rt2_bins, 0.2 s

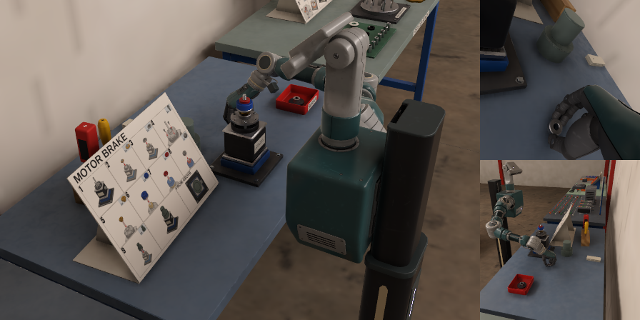R 549 -482 777, 1 0 -100, 75 66 1, 19, tips 15 29 124, 24 64 126, 6 62 125, -10 40 63, -21 40 57. Base. Camera -276 972 1803, 41 -71 -57, -87 -48 -2

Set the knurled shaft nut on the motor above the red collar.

0 128 128 137 128 128 128 244 128 131 127 128 126 127 128 127 127 128 128 127 128 128 127 128 128 128
